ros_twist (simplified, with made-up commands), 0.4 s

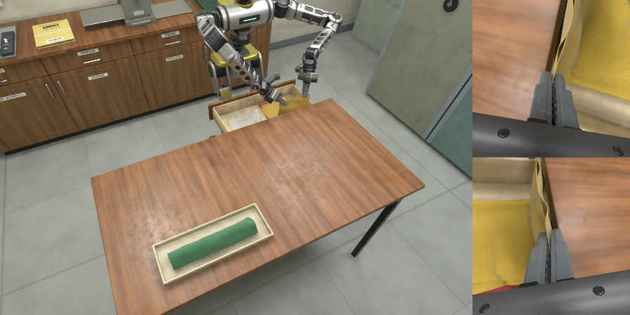R 462 42 846, 27 71 -65, 92 1 39, 2. L 459 167 856, 38 -27 -89, -92 -1 -39, 2. Base. Camera 1465 -711 1845, -59 28 -76, 42 91 1

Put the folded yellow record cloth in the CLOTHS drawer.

right_twist: {linear: {x: -0.026, y: -0.001, z: -0.003}, angular: {x: -0.01, y: 0.02, z: 0.00}}
right_gripper: {position: 0.001}
left_twist: {linear: {x: -0.027, y: -0.001, z: -0.002}, angular: {x: -0.01, y: 0.03, z: 0.00}}
left_gripper: {position: 0.000}
cmd_vel: {linear: {x: 0.000, y: 0.000}, angular: {z: 0.000}}
